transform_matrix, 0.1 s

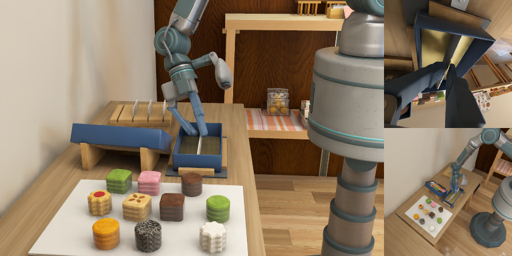R 390 390 50, -46 33 -83, -88 -32 36, 8. Base. Camera 39 1263 416, 37 -86 -35, -92 -39 0
matrix: 0.148 -0.876 -0.459 0.390 -0.888 -0.321 0.328 0.390 -0.435 0.359 -0.826 0.050; gripper: 0.008
base: 0.000 0.000 0.000

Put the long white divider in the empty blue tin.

matrix: 0.154 -0.885 -0.438 0.388 -0.885 -0.321 0.337 0.390 -0.439 0.336 -0.833 0.079; gripper: 0.009
